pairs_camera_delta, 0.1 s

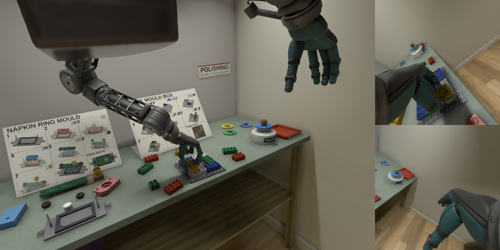R 267 -95 445, 9 94 32, 86 -24 45, 96, tips 15 -12 123, 21 106 124, 4 106 125, -13 107 122. L 15 148 753, 10 94 32, -90 22 -39, 27, tips 15 -25 124, 23 -67 125, 6 -67 125, -10 -43 56. Base. Camera 430, -9 -94 -32

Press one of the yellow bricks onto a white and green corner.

R: position x=+0 y=+0 z=+0 | L: position x=-1 y=+7 z=+2 rotation rx=+0.0 ry=-0.1 rz=+0.1 grip=-15 thumb thumb_x=+2 thumb_y=-24 thumb_z=-8 index index_x=-1 index_y=+12 index_z=-4 middle middle_x=-1 middle_y=+12 middle_z=-5 ring ring_x=+0 ring_y=+0 ring_z=+0 | base forward=+0 left=+0 turn_left=+0.0
